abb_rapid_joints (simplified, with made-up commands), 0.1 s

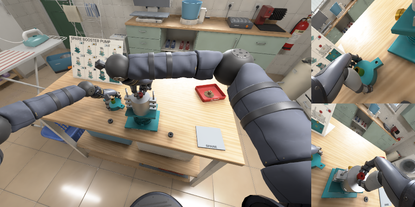R joints 95 7 -92 93 62 -105 114, 539 16 207, 0 0 -100, 84 -54 0, 18, tips 15 29 124, 23 64 125, 6 62 125, -10 42 56, -22 42 51. L joints 76 38 -95 71 83 -37 1, 667 192 21, 0 0 -100, -83 56 0, 83, tips 16 0 124, 21 -97 125, 4 -98 125, -13 -94 122, -28 -93 108. Torso joints 757. Base. Head -6 48. Camera 129 -9 587, 67 -7 -74, -11 -99 0
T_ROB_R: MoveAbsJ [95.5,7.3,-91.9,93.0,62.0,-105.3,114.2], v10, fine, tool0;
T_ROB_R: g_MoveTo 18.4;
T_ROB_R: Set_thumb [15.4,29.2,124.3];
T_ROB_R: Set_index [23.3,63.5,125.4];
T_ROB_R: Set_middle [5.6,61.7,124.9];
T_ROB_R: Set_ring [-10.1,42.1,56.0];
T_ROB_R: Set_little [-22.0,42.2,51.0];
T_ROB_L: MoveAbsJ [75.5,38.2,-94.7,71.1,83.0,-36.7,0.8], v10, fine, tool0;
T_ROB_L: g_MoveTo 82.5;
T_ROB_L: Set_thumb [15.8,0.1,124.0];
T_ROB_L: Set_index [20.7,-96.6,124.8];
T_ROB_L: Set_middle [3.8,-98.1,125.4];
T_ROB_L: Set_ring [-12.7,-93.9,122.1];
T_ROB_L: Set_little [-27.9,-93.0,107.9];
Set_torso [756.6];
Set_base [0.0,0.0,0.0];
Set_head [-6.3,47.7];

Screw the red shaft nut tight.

T_ROB_R: MoveAbsJ [97.1,7.7,-93.1,93.5,63.3,-103.3,113.1], v80, fine, tool0;
T_ROB_R: g_MoveTo 4.6;
T_ROB_R: Set_thumb [15.4,31.2,124.3];
T_ROB_R: Set_index [23.3,62.5,125.4];
T_ROB_R: Set_middle [5.6,60.7,124.9];
T_ROB_R: Set_ring [-10.6,41.7,56.7];
T_ROB_R: Set_little [-21.3,41.4,51.6];
T_ROB_L: MoveAbsJ [75.8,38.3,-94.7,71.3,83.1,-36.8,0.9], v20, fine, tool0;
T_ROB_L: g_MoveTo 67.6;
T_ROB_L: Set_thumb [16.8,-18.0,124.3];
T_ROB_L: Set_index [20.0,-85.8,125.9];
T_ROB_L: Set_middle [4.6,-93.5,126.1];
T_ROB_L: Set_ring [-12.5,-92.8,122.2];
T_ROB_L: Set_little [-27.9,-93.0,108.2];
Set_torso [753.5];
